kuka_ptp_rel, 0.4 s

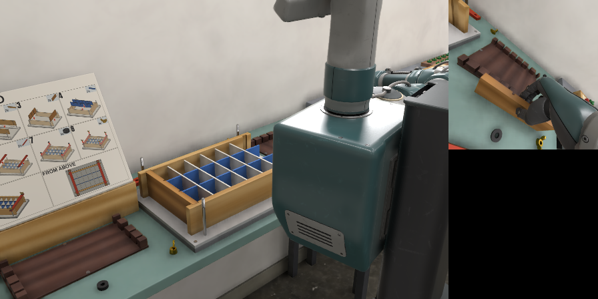R joints 97 101 -111 79 101 -40 -17, 403 -648 42, 0 -1 -100, 98 -19 0, 11, tips 16 35 124, 22 61 127, 4 61 126, -10 40 66, -22 39 60. Torso joints 650. Base. Camera -253 630 660, 60 -67 -43, -76 -65 -3

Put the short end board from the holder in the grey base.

PTP_REL {A1 0.72, A2 0.73, A3 3.72, A4 1.15, A5 -0.71, A6 -4.62, A7 -1.17}
GRIP(0.0)
SET_thumb({thumb_x -1.9, thumb_y -4.0, thumb_z 2.3})
SET_index({index_x -1.2, index_y 0.1, index_z -1.0})
SET_middle({middle_x 0.6, middle_y -2.1, middle_z -0.1})
